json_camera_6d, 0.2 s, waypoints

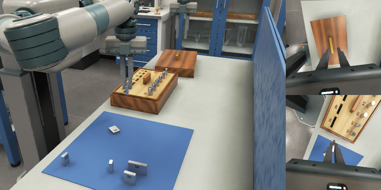R -54 -35 880, 0 89 45, 100 2 -4, 8. L 198 -304 1308, 0 89 45, 97 11 -21, 32. Base. Camera 484, 0 -89 -45
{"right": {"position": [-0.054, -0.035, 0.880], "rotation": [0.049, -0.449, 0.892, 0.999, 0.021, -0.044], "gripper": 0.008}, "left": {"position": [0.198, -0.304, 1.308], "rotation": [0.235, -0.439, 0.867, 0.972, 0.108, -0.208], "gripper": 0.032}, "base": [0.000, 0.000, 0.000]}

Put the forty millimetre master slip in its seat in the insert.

{"right": {"position": [-0.048, -0.075, 0.935], "rotation": [0.196, -0.443, 0.875, 0.981, 0.089, -0.175], "gripper": 0.000}, "left": {"position": [0.198, -0.305, 1.308], "rotation": [0.235, -0.438, 0.868, 0.972, 0.108, -0.209], "gripper": 0.032}, "base": [0.000, 0.000, 0.000]}
